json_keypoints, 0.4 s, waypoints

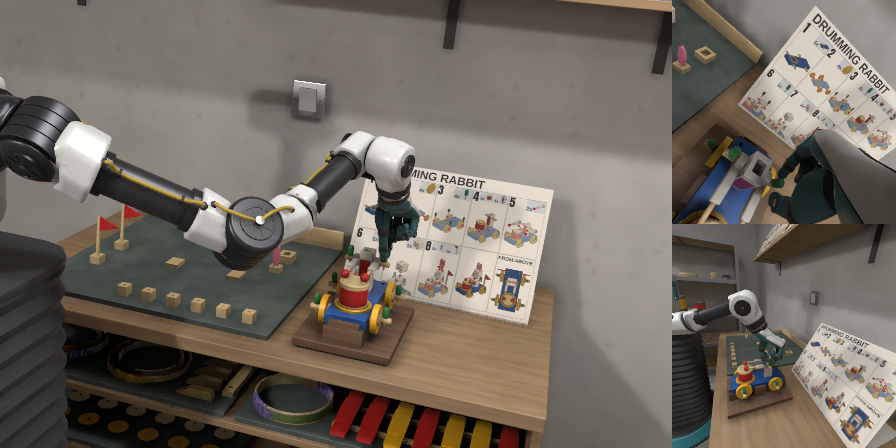R 489 -619 163, -11 -3 -99, 99 -2 -11, 8, tips 15 30 124, 15 63 125, 7 44 74, -10 41 66, -21 39 59. Base. Camera -913 -890 690, 92 25 -32, 29 -95 9
{"arm": {"points": [501.8, -615.0, 281.7, 474.5, -618.6, 164.1, 502.7, -619.0, 161.0], "thumb": [14.9, 30.2, 124.4], "index": [15.3, 62.9, 125.5], "middle": [6.5, 44.0, 73.8], "ring": [-9.7, 40.6, 66.0], "little": [-21.3, 38.9, 59.3]}, "base": [0.0, 0.0, 0.000]}

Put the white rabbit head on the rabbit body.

{"arm": {"points": [500.0, -615.7, 281.7, 472.2, -619.1, 164.1, 501.1, -619.6, 160.9], "thumb": [14.9, 29.5, 124.3], "index": [14.8, 63.4, 125.5], "middle": [6.4, 43.6, 72.2], "ring": [-9.7, 40.6, 66.2], "little": [-20.9, 39.0, 58.7]}}
